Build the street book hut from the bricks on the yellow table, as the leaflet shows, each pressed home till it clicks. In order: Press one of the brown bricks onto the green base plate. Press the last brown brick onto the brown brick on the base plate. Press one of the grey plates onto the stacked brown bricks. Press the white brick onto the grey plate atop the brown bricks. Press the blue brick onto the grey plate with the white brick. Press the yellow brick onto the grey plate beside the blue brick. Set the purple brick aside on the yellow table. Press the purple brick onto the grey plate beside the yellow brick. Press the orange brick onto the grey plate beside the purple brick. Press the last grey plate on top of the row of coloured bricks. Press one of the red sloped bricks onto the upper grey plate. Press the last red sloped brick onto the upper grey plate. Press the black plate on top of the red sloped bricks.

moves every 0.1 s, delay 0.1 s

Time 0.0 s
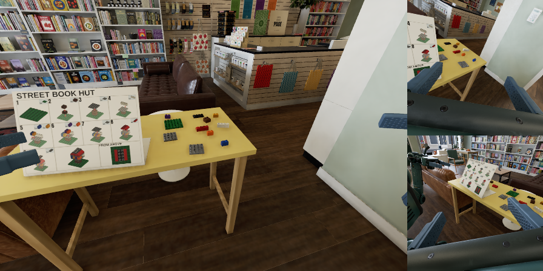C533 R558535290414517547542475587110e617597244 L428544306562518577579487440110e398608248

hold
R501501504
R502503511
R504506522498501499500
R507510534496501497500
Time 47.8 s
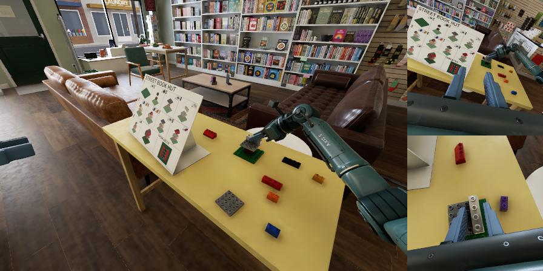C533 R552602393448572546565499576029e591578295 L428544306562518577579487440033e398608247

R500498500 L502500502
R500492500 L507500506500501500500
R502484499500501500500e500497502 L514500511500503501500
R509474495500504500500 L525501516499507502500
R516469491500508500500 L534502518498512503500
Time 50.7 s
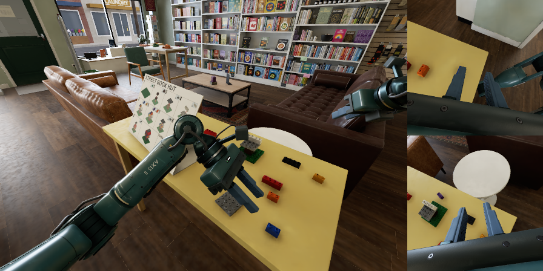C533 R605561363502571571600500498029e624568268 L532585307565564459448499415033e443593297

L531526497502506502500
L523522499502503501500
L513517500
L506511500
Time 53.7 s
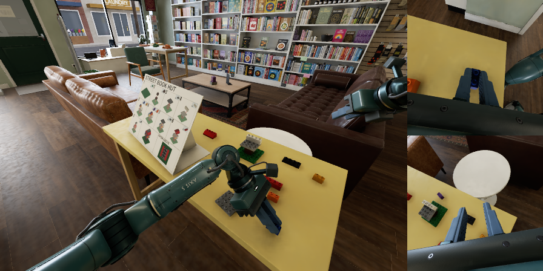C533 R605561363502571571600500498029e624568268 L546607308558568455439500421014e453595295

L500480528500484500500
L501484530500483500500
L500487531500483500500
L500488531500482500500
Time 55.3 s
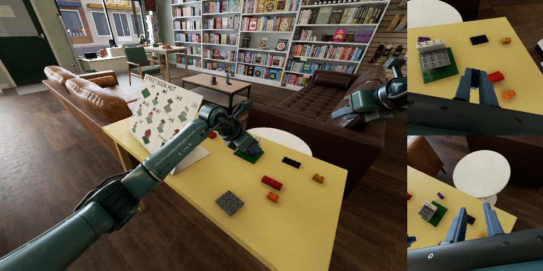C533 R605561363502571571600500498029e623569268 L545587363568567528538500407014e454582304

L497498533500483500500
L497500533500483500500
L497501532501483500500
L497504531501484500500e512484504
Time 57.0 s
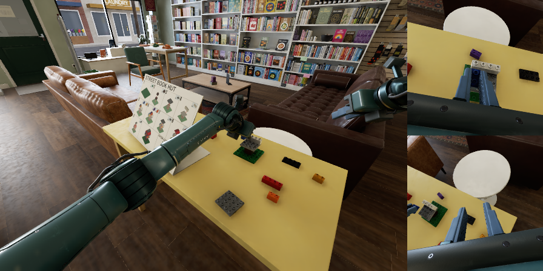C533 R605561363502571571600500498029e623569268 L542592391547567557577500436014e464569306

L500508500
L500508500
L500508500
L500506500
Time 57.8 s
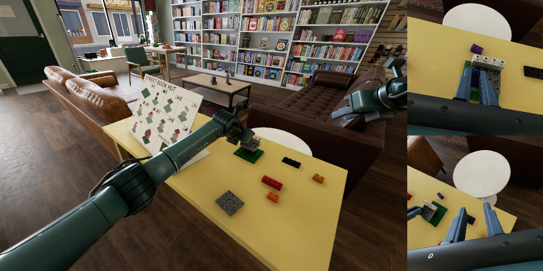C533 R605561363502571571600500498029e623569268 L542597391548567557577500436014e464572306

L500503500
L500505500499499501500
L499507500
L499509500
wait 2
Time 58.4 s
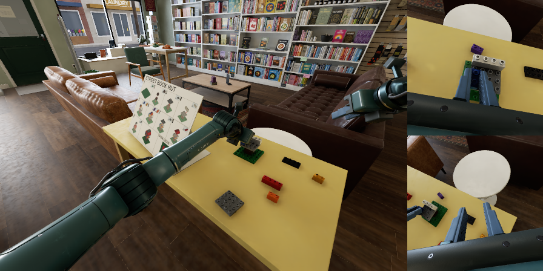C533 R605561363502570571600500498029e623569269 L542597391547566558577501436014e464572306

R501501501 L499507500498500501500
L500505500
hold
L500504500499500500500
hold
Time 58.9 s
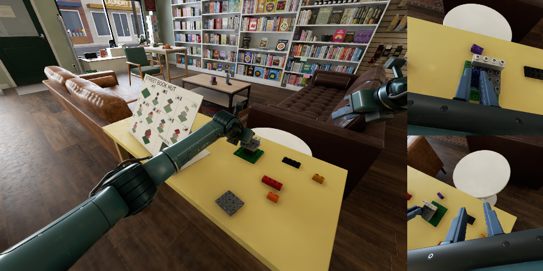C533 R605561363502571571600500498029e623569268 L542597391547567558577501436014e464572306

hold
L500502500
L500500500
L500499501
hold
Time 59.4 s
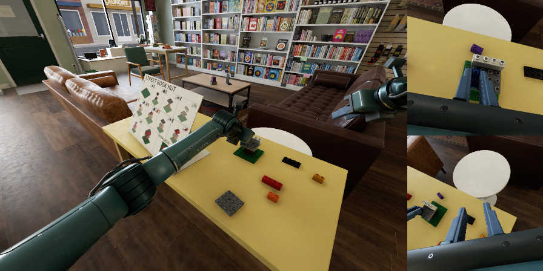C533 R605561363502571571600500498029e623569268 L542597391547567557577500436014e464572306

hold
L500500500
L500501500
L500502500
L500502500
hold
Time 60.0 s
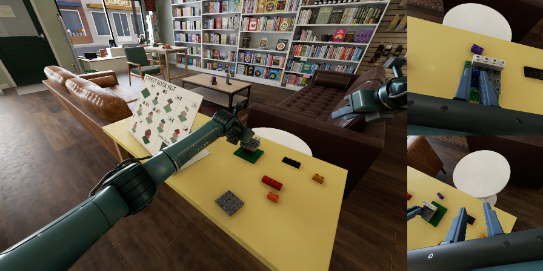C533 R605561363502571571600500498029e623569268 L542597391547567557577500436014e464572306

hold
L500502500
L500505500499500501500
L500506500
L500507500
L500506500
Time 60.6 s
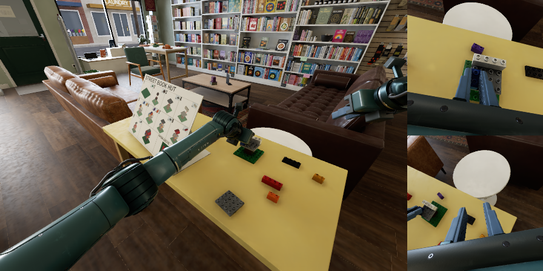C533 R605561363502571571600500498029e623569268 L542598391547567557577500436014e465572306

hold
L500505500
L500503500
L500502500
L500501500500500500500
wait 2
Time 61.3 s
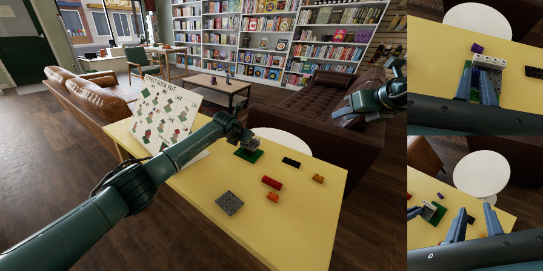C533 R605561363502571571600500498029e623569268 L542598391547567557577500436014e464572306

R500500500500500500520 L500501500500500501510
L500501500500500501508
hold
hold
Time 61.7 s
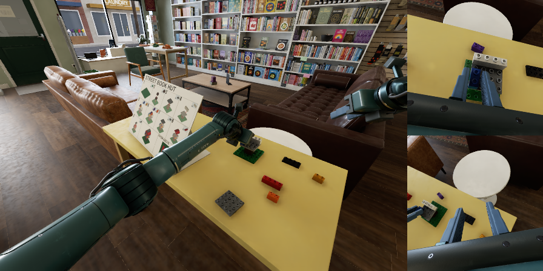C533 R605561363502571571600500498044e623569268 L542599391547567557577501436022e465572305

R500501500500501500500 L500498500
R499507498500502500500 L500493500
R498514496500504500500 L500485500
R498520494500509500500 L499471497
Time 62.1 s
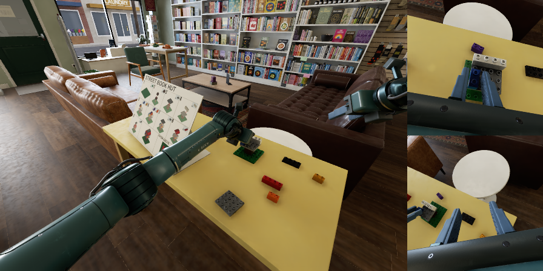C533 R605563363503571571600500496049e624569268 L542597391547567557577501436022e465571306

R498525493500515500500 L498460493499500500500
R497527492500518500500 L496454490
R497528491500518500500 L493453488
R498528491499519500500 L490453488499499501500
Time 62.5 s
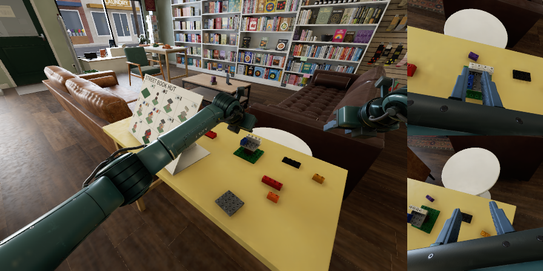C533 R604573360517570569597500476049e623573265 L541581388547567557577500436022e462566308

R498528491499519500500 L487454489
R498528490500519499500 L482455493e490483505
R498528490500519499500e495505504 L477457497499500501500e490482504
R497528491499519500500e498498506 L473460500499501501500
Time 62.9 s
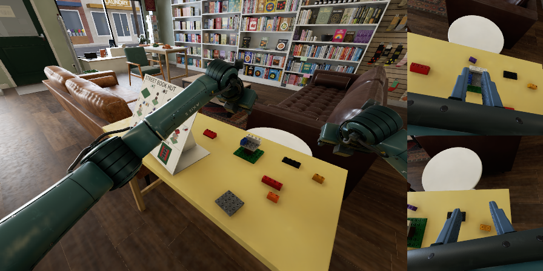C533 R603585355536570561586499450049e620579265 L535560383546568557578500437022e457558311

R499527491499518500500e497497508 L468464503
R499526493499516500500e496499508 L462469505499502500500
R499522495500513500500e496499507 L459472505499504501500
R499518497500508500500e498499504 L456476504499505501500
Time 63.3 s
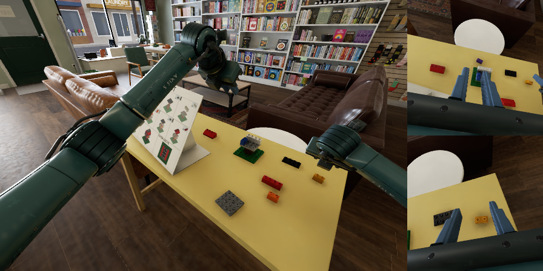C533 R602597352552570549570498428049e619578268 L521544384547569555576500435022e449550312

R500513499e500499501 L454481502499504501500
R500507500e501499499 L454485500500504501500
L455488498500504500500
L459492497499503500500
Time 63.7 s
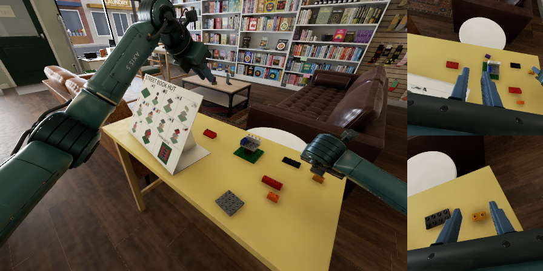C533 R602603351555570545564498423049e619578269 L501534384550570551572500430022e438547312

L466494497499502501500
R500500500500501500500 L477496498
L486498499
L494500500
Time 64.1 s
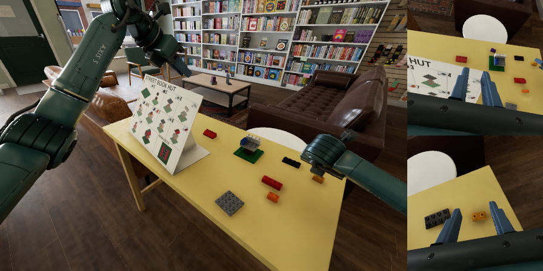C533 R602603351556570545564498423049e619578269 L486531383551571549569500428022e428546311

hold
L500500500
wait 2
R500504500
R500509500500499500500e503496498
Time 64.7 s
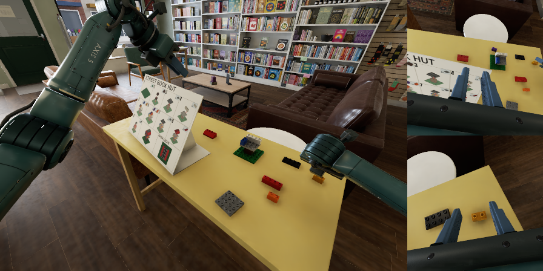C533 R602603351556570545564498423049e618578269 L484531383551571549569500428022e427546311

R501513500e505493498
R501515500499499500500e505493498
R500516500e504494499
R500514500
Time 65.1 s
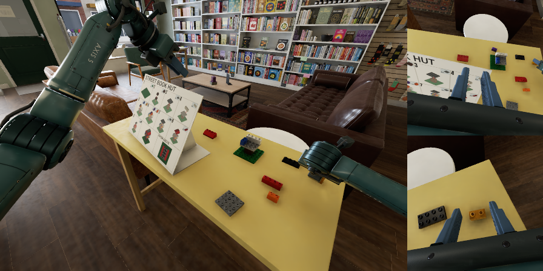C533 R602609351555570545565497424049e620576269 L484531383551571549569500428022e427546311

R501510500
R500506500
R500503500
hold
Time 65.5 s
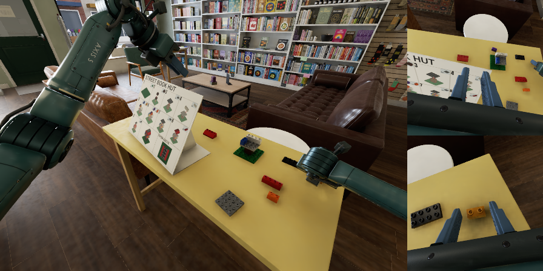C533 R602613351555570545565498424049e620576268 L484531383551571549569500428022e427546311

hold
hold
R500500500500500500460
R500500500500500500460
R500500500500500500460
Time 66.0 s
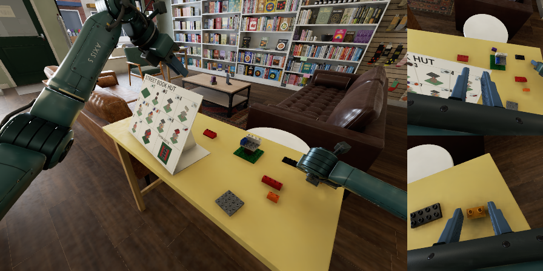C533 R602613351555570545565498424040e620576268 L484531383551571549569500428022e427546311

R500500500500500500465
hold
hold
R500496500
R499489500
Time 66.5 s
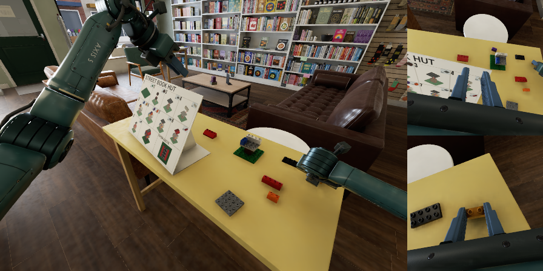C533 R602613351555571545565497424031e620576268 L484531383551571549569500428022e427546311

R496481503500496500500
R491476507500490500500
R486477510500486500500
R484482512500483501500
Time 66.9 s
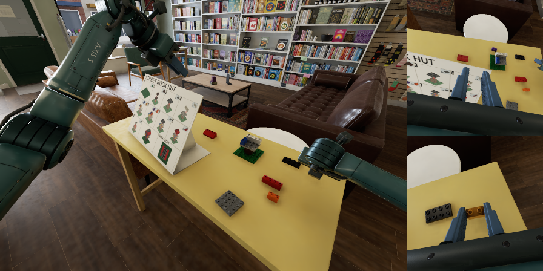C533 R599604353550571550572497431031e621574269 L484531383551571549569500428022e427546311

R483487513500482501500
R482488513501482500500
R481489513501482500500
R481491513500482500500
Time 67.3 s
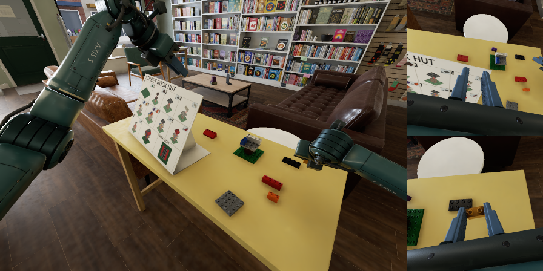C533 R591598359535571562588498453031e622571269 L484531383551571549569500428022e427546311

R481492514500482500500
R480492514500482500500
R480492513500482500500
R480493512500482500500
